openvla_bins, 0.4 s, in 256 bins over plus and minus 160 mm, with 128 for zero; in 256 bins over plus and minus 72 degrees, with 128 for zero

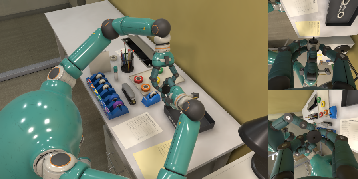R 128 -3 1024, -27 -30 92, 9 94 33, 25, tips 0 -21 144, 12 22 146, -12 21 146. L 125 -12 1027, 10 94 33, 95 -18 24, 31, tips 0 24 145, 12 -23 146, -12 -25 147. Base. Camera 985, 0 -74 -68

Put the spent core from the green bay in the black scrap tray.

128 128 128 128 128 128 22 128 128 128 128 128 128 128 128 128 128 128 128 128 128 128 32 128 128 128 128 128 127 128 128 128 127 129 128
